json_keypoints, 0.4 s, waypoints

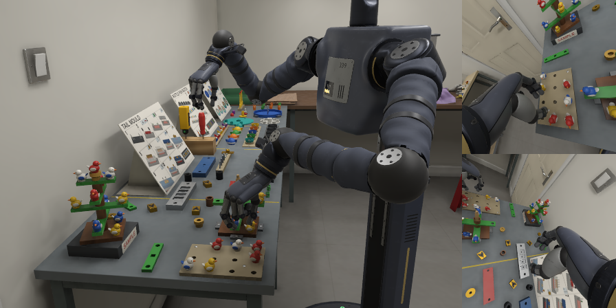R 419 -300 1131, 0 0 -100, 88 47 0, 38, tips 15 20 124, 24 73 125, 6 73 126, -10 41 66, -21 39 60. L 448 124 915, 1 -1 -100, -100 -1 -1, 27, tips 15 -26 124, 24 -68 125, 6 -68 125, -10 -40 66, -22 -39 59. Base. Camera 717 947 1374, -28 -91 -31, -95 30 -3
{"right": {"points": [419.8, -300.4, 1251.2, 393.9, -314.0, 1131.2, 444.9, -287.0, 1131.1], "thumb": [14.8, 20.3, 124.3], "index": [24.0, 72.7, 125.4], "middle": [6.4, 73.2, 125.6], "ring": [-9.8, 40.5, 66.0], "little": [-21.4, 38.6, 59.6]}, "left": {"points": [447.0, 124.8, 1035.2, 424.8, 123.6, 915.0, 472.0, 124.2, 915.5], "thumb": [15.2, -25.6, 123.9], "index": [24.0, -67.9, 125.0], "middle": [6.1, -67.6, 125.1], "ring": [-9.8, -40.0, 65.9], "little": [-21.6, -39.4, 59.2]}, "base": [0.0, 0.0, 0.000]}

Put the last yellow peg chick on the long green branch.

{"right": {"points": [420.1, -300.8, 1251.2, 394.0, -314.4, 1131.3, 445.3, -287.2, 1131.1], "thumb": [14.9, 19.5, 124.3], "index": [24.1, 73.4, 125.4], "middle": [6.5, 73.6, 125.5], "ring": [-9.8, 40.6, 66.2], "little": [-21.1, 38.6, 59.6]}, "left": {"points": [490.6, 134.1, 1024.0, 470.3, 123.2, 903.9, 512.4, 144.2, 904.1], "thumb": [15.0, -25.4, 123.9], "index": [23.9, -67.4, 125.0], "middle": [6.0, -66.8, 125.1], "ring": [-9.9, -40.1, 65.3], "little": [-20.8, -39.5, 59.3]}, "base": [-0.1, 0.0, 0.000]}
